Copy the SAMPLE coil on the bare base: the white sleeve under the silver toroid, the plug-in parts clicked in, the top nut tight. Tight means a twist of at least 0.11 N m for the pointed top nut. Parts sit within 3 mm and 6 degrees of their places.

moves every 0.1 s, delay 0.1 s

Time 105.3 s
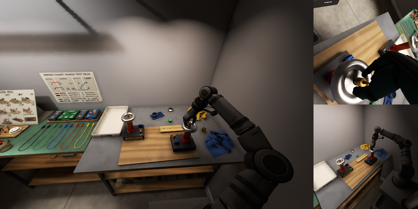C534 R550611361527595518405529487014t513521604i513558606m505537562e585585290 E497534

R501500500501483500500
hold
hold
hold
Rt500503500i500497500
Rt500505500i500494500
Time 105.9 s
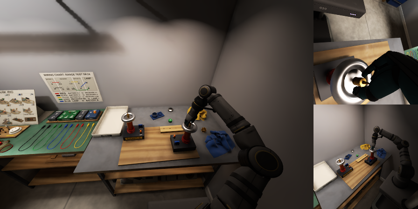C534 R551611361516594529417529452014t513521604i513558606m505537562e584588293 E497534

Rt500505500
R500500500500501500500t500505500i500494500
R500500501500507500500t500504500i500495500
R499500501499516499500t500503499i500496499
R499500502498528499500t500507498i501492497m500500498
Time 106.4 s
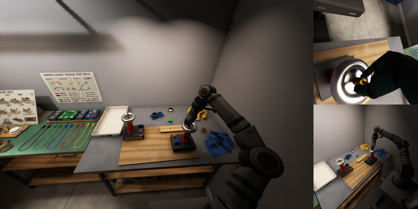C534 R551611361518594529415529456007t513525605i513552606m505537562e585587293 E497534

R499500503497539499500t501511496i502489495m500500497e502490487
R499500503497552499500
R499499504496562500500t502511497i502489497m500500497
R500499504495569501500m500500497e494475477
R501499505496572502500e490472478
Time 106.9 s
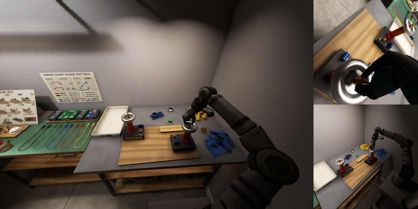C534 R550612361531595510405530509005t512526604i513551605m505537559e585582286 E497534

R502499505496573503500e485470478
R503500504497574504500i501488496m500500497e479467478
R504500503498574505500e473467479
R505499502499574505500e468467481
R505499501500574505500m500500498e463469483
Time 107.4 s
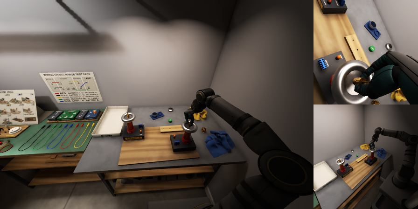C534 R551611362513595473471530591005t512526604i513551605m505537555e578569278 E497534

R505499500501574505500e459471487
R505500498502574505500e456475490
R504499497503574505500e457479494
R503499496504574504500e461485499
R502499496505573503500e469491504
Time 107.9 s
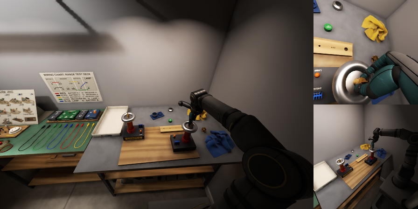C534 R551611362479595479558530576005t513526604i513551605m505537554e561557272 E497534

R501499495505573502500e478497510
R500499495506573501500e488501516
R499499496506573499500e495505522
R498500496505571498500e500508526
R497500497504563498500e501510527
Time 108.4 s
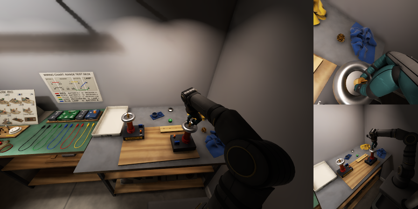C534 R551611361473595517594530486005t513526604i513551605m505537554e552555277 E497534

R497500498503553498500
R498499499502534498500
hold
R500499500
R500499500500501500500
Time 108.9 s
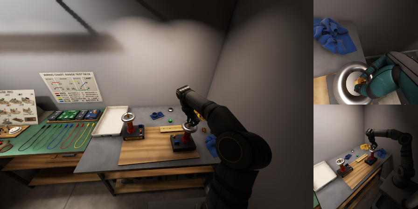C534 R551612361494594533565529430005t512526604i513551605m505537554e552559285 E497534

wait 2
Rt502509498i502492498m500501499
R500499500501500500500t500503499i500497499m500500499
Rt500499500i500501500m500499500
R501500500500499500500t500498500m500499501
R501500500499493501500t500498500i500502500
R501500501499485501500t500498500i500502500
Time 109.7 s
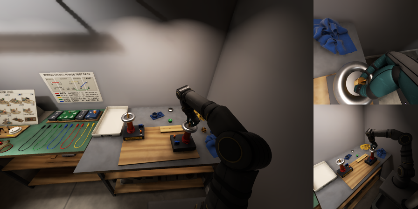C534 R551611361494594534565529430007t512525605i513553606m505537553e552559286 E497534

R502499501499472502500t500495500i499506500m500500501
R503499502498461502500t501497500i500505500m500500502e501493482
R503500502496448502500m500500506
R503500503495438501500m500500505
R502499504495431500500m500500503e501493477
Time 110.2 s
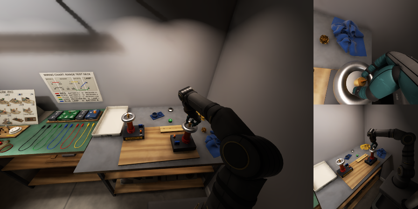C534 R551611361481594527584530455014t513521605i513558606m505537555e552556280 E497534

R501499505495428499500m500500502e507496481
R501500505495427498500m500500502e515500486
R499500505495426497500e524505492
R498500504496426497500m500500502e533511497
R497499503496426496500m500500502e540517502
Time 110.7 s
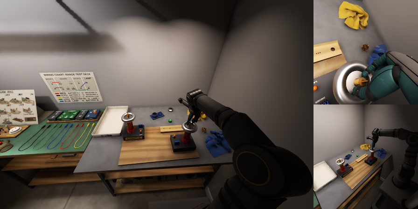C534 R551612362473595488578529556014t513521605i513559606m505536561e556555273 E497534

R497499502498427495500
R497499501499426495500
R497500500500426495500e541530514
R497500499501426495500
R497501498502427495500
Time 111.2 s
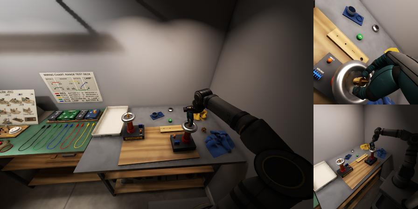C534 R551611362506596471488529595014t513520605i513559606m505536562e573564275 E497534

R497500497503427496500e526534521
R498500497504426497500
R499500497505426497500
R501501496505427498500e509530525
R501501496505430499500e504527525
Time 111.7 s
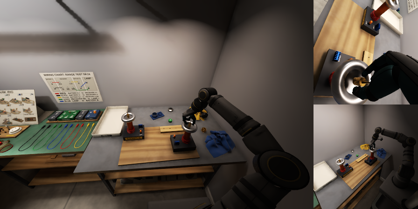C534 R550611361531595499411529535014t513520605i513559606m505536562e584578283 E497534

R502501497504437500500e501523523
R502500498503447501500
R501500499502466501500
hold
R500500500500495500500
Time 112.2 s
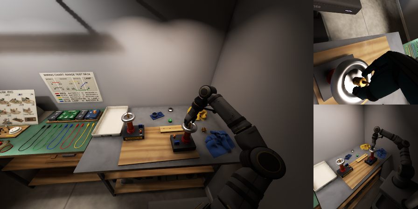C534 R551612361519594528413530460014t513520605i513559606m505536562e585587292 E497534

hold
hold
Rt500503500i500496500
R501499500t500505500i500493500
Rt500505500
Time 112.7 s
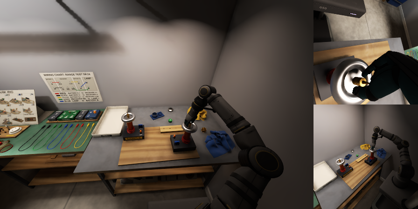C534 R550612361516594530417529452012t513522605i513557606m505536562e585587293 E497534

R500499500500501500500t499505500i500493500
R500500501500507500500t500505500i500498500
R499500501499515499500t500501500i501496499
R499500502498528499500t500505498i501493497m500500499
R498500502497539499500t501508497i502488496m500500497
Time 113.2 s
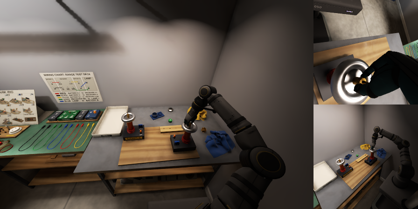C534 R551611361520594527413530461006t513525605i513553606m505536563e585587292 E497534

R499499503496552499500t501511496i501487496e501485482
R499499504496562500500m500500497
R500499505496569501500m500500497
R501499505496572502500i502488496
R503499505496574503500m500500497e484469477
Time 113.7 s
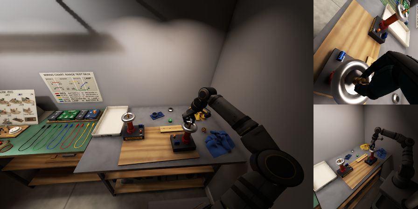C534 R550611361532595498412530537005t513526604i513551606m506537558e584579285 E497534

R504499504497574504500e479469479
R505499503498574505500e474469480
R505499502499574505500m500500498e468468482
R505499501500574505500e463469484
R505499500501574505500e459471487
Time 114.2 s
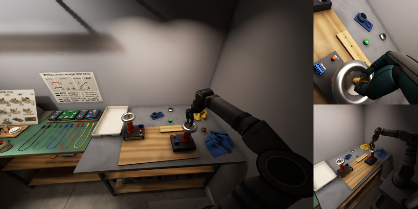C534 R551611362505595470490530595005t513526604i513551606m506537555e575566276 E497534

R505499498502574505500t502511497i502489496m500501498e456475490
R505499497503574505500e456480494
R504499496504574504500e460485499
R502499496505574503500e469491505
R501499496505574501500e480497510
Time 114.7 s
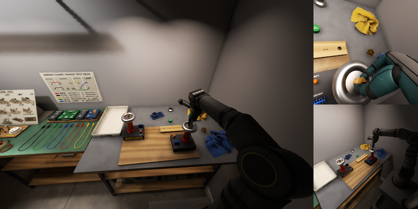C534 R551612361474595485573530562006t514526604i513551605m506538553e557556272 E497534

R500499496506573500500e489502516
R499499496506572499500e496506521
R498499496506570498500e500509525
R498499497505563498500
R498499498503553498500
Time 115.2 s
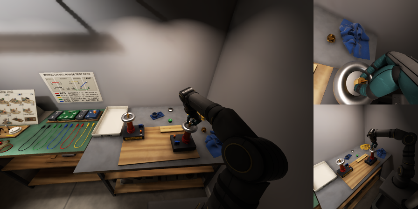C534 R551611361480595526587529459006t513526604i513551605m506538553e552556279 E497534

R498499499502535498500
Rt502508498i501493498
Rt501505499i500495499
Rm500500501
Rm500499502
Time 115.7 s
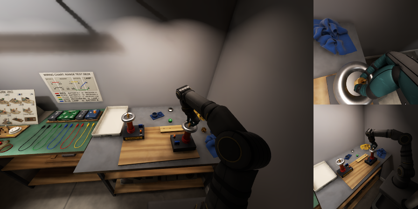C534 R551611361495594533565529429006t513526604i513551606m506538553e552559286 E497534

Rt501504499i500496499m500500502
Rt500501500i500499500m500500499
Rt500499500i500501500
Rt500499500i500501500
R500500500500499501500t500498500i500502500
R501500500500493501500t500497500i500502500
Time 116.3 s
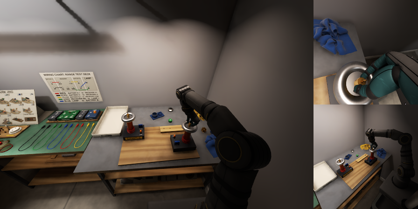C534 R551611361494594533565529430008t513524605i513553606m506537553e552559286 E497534

R502500501499485501500t500495500i500506500m500500502
R502499501498472501500t500497500m500498503
R503499502497461502500i500503500m500499506e501493483
R503499502496448502500i500501499
R503500503496438502500m500500505
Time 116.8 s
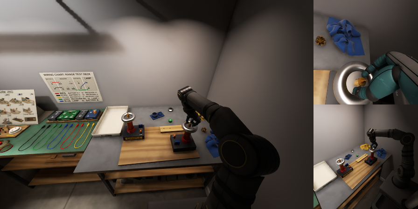C534 R551611361482595527585529455014t512520605i513559606m506536557e552557282 E497534

R502500504495431501500m499501504e502493477
R501500505495428499500m500500502e507496481
R500500505495427498500m500500502e515500487
R499500504495426497500i500499500m500500501e523504492
R498499504496426496500e533510497
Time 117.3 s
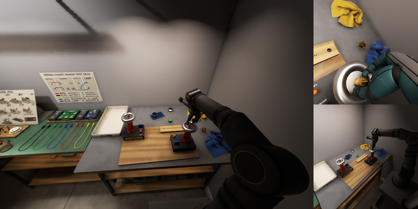C534 R551611362470595496588529538015t512520605i513559605m505536561e553555273 E497534

R498499503497426496500e540516502
R497499502498426495500
R497500501498427495500
R497500500500427495500e541530514
R497500499501426495500
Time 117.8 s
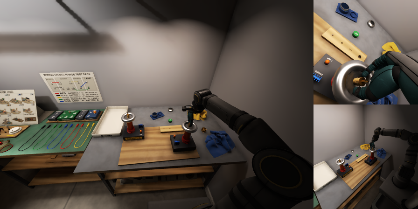C534 R551611362498596471509529595014t512520605i513558605m505536562e569561274 E497534

R497500498502426495500
R497500498503426496500e526534522
R498500497504426497500
R499500496504427498500
R501500496505428498500e510530524
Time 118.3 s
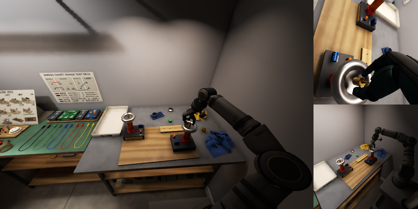C534 R550611361530595495415529544014t512520605i513558605m505536562e582575282 E497534

R501500496505430499500e505528525
R502501497504437500500
R502501498503447501500
R501500499502466501500
R500500500501483501500
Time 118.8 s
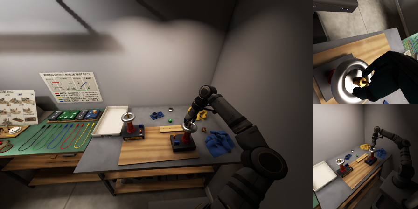C534 R551611361519594527413530460014t512520605i513558605m505536562e585586291 E497534

hold
R500500500
hold
Rt501504500i500498500
Rt500506500i500493500
R500499500500500499500i500490500
Rt500505500i500496500
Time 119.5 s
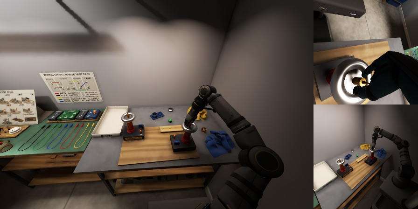C534 R551611361516594530417529453012t513522605i513557605m505536562e584587292 E497534

R500500500500501500500t500505500
R500500501500507500500t501506498i501494498
R500500501499515500500t501511496i502488496m500500498
R499500502498528499500t502516494i503483494m500500497
R499499502497539499500e502489487
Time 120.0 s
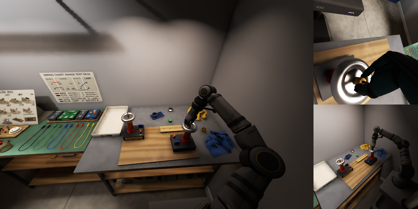C534 R551611361518594529415530456005t513526605i513552605m505536562e584586292 E497534

R499499503497552499500t501510497i502489496m500500497
R499499504496562500500t501509497i501490497m500500497
R500499505496569501500t501510497i501489496e493474477
R501499505496572502500t501512496i501487496m500500497e489472477
R502499505496574503500t502514496i502485495e484470477
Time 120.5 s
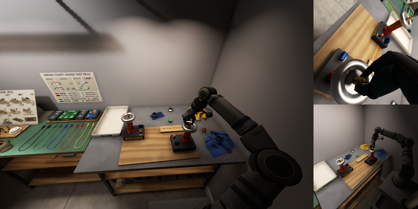C534 R550612361532595502409530528005t513527604i514552605m505537557e584579284 E497534

R503499504497574504500t501516495i502484494m500500497e478467478
R504499503498574505500t502516495e472467479
R505499502499574505500m500500498e467468481
R505499501500574505500m500501498
R506499500501574505500
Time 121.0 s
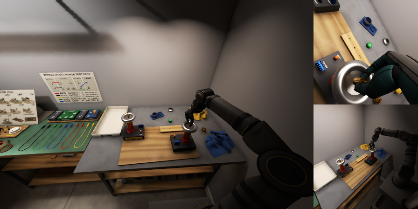C534 R551611362509595471480530593004t513527604i513551605m505537554e574565276 E497534

R505499499502574505500
R505499498504574505500e458481495
R504499497505574504500e464487499
R503499496505574503500e472493504
R502499495505573502500e481497510
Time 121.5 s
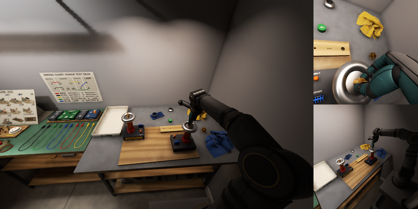C534 R551611362476595482566529569005t513527605i513551605m505538553e556555272 E497534

R500499495506573501500e490502516
R499499496506572499500e497505521
R498499496506571498500e500509526
R498499497505563498500e501510527
R498499498504553498500
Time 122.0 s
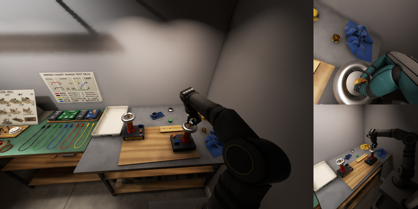C534 R551612361478595523590529468005t513527605i513551605m505538553e552556279 E497534

R498499498502534498500t501513495i502487495
R499499499501518499500t502508497i502492497
Rt503509497
hold
hold
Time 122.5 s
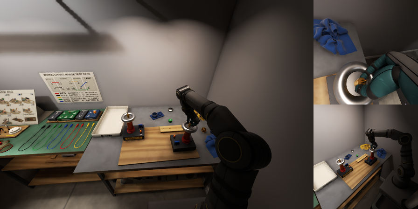C534 R551611361495594534564529429005t511526604i514551605m505538553e552559286 E497534

Rt502508498i500493498
Rt501503499i500498499
Rt500499500i500501500
R500499500500499500500t500499500i500501500
R501500500502494498500t500498500i500502500
R501500500504488496500t500498500i500502500
R501500499506481492500t500496500i500504500
R500500499508475490500i500503500m500500502
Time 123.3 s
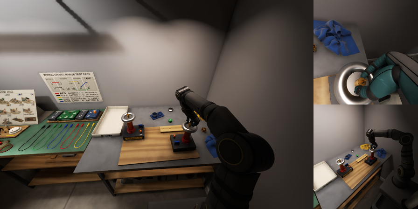C534 R551611361494593536571529436010t511523604i514554605m505538553e551558284 E497534

R500500499509471488500t501498500m500499504
R500500499510469488500i499502500m500498506
R501501499510468488500m500499506
R501501499510468488500m500500505
R502500499511468487500t501499500m500501503
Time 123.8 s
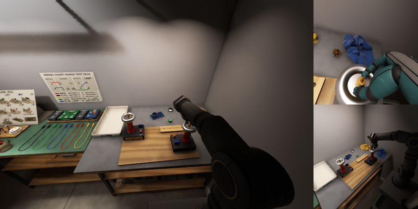C534 R551612361493589544593522472013t512521604i513557605m505536558e539552269 E497534

R502499500511469487500m500500502
R502499500511469488500m500500502
R501500500510470489500
R501500500507479492500
hold
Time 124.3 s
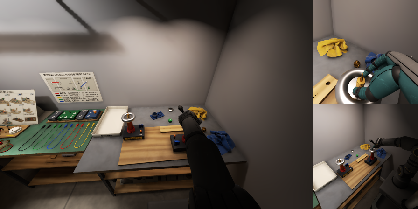C534 R551612361486584553598504520014t513520604i513558605m506536562e523553254 E497534

hold
hold
R501499501500500500500
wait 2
R500500501t500502500i500498500
R500501501t500504500i500496500
Rt500504500
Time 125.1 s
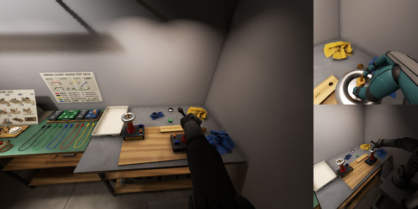C534 R551611361484583554596500529013t513521604i513557605m506536562e521553252 E497534

Rt500504500i500496500
Rt500504500i500496500
Ri500496500
Rt500504500i500496500
Rt500501500i500499500
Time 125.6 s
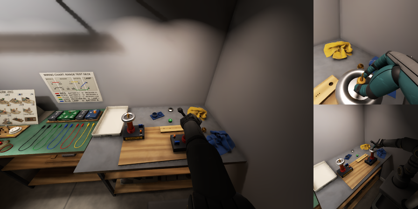C534 R551612361484583554596500529006t513526604i513552605m506536562e521553252 E497534

R500500501500505500500t501511496i502489496m500500499
R500500500500510500500t502523491i504478490m500500497
R499500500500516500500t504530485i506471484
R499499500500519500500m500500497
R499499500500521500500m500500497e492501514
R499500500500522500500
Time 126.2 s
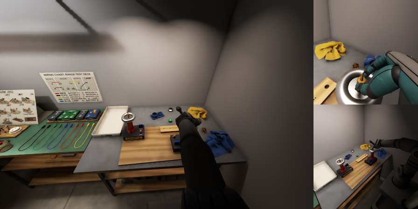C534 R551612361493583556599500514002t512529604i514550605m506536559e519553254 E497534

R499500500500522500500m500500497
R499500500500522500500
R499499500500522500500
R499499501501522500500m500500498
R500499501501522500500
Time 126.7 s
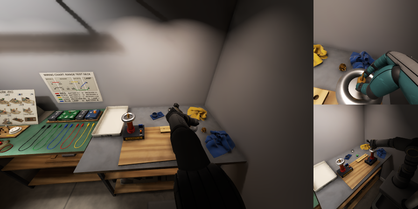C534 R551612361511583555598500481002t512529603i514550605m506537556e519554262 E497534

R499499501500521500500
R499500500500521501500t507528487m500501498
R499500500500521501500
R499500500500520500500
R500500501499518500500
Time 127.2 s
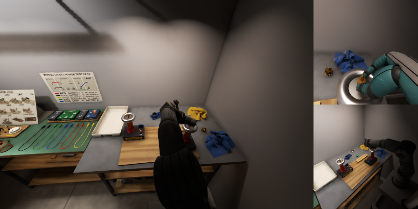C534 R551612361526582551589500454002t510529603i514550605m506537554e510558272 E497534

R500500500499513500500
Rt508527487i505473485
hold
R501500500
hold
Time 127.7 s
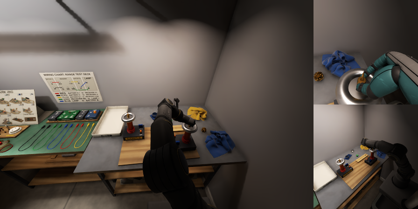C534 R551612361536583544577500437002t511529603i514550605m506538553e505563278 E497534

hold
hold
Rt509527487i505472485
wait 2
Rt505515495i502485494
Rt499500500i500499500
